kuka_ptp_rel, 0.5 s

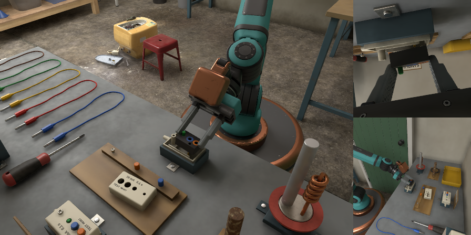R joints -3 -18 137 -89 21 96, 608 -48 71, 84 -31 -46, 31 95 -7, 51. Camera 1032 87 497, -71 -29 -64, -36 93 -1

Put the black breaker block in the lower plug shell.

PTP_REL {A1 0.46, A2 0.75, A3 -1.51, A4 14.82, A5 -0.25, A6 -14.27}
GRIP(45.0)
